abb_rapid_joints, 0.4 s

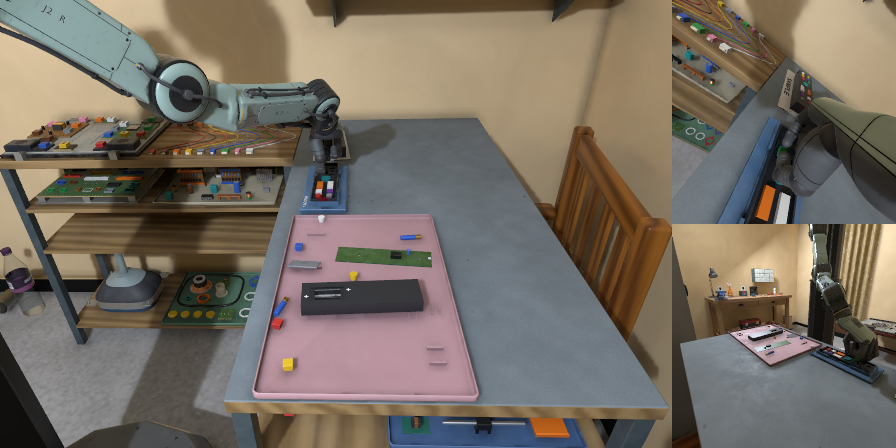R joints -32 40 40 29 -54 -51, 629 455 834, 0 1 -100, 32 95 1, 1, tips 22 41 129, 24 70 131, 8 52 83, -13 49 74. Torso joints 725. Camera 433 -659 1359, 17 84 -52, 98 -22 -3
MoveAbsJ [-32.0,40.5,39.9,29.2,-53.5,-51.2], vmax, fine, tool0;
g_MoveTo 1.0;
Set_thumb [21.9,41.1,128.9];
Set_index [24.2,70.0,130.5];
Set_middle [7.8,52.4,82.5];
Set_ring [-13.0,49.3,74.2];
Set_torso [724.9];

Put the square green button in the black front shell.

MoveAbsJ [-31.8,43.0,34.9,29.6,-53.2,-50.6], vmax, fine, tool0;
g_MoveTo 0.0;
Set_thumb [22.2,43.9,127.8];
Set_index [24.1,67.6,129.3];
Set_middle [7.8,52.4,82.4];
Set_ring [-13.0,49.3,73.2];
